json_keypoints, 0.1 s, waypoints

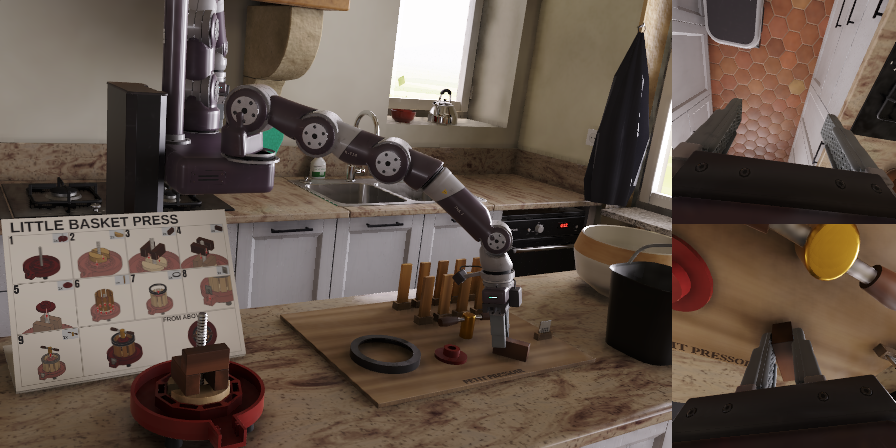R 489 -603 42, 11 -16 -98, 82 57 0, 23. L 192 415 352, 0 0 -100, 0 100 0, 94. Base. Camera -546 -1574 623, 50 82 -26, 86 -50 10
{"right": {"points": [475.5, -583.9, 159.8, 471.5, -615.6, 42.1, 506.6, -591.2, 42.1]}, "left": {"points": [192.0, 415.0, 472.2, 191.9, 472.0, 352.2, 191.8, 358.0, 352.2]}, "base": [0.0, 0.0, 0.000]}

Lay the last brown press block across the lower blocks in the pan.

{"right": {"points": [472.7, -583.5, 169.5, 478.6, -609.8, 52.2, 495.0, -598.4, 52.1]}, "left": {"points": [191.6, 415.0, 472.2, 191.5, 471.9, 352.2, 191.5, 357.9, 352.3]}, "base": [0.2, 0.0, 0.000]}
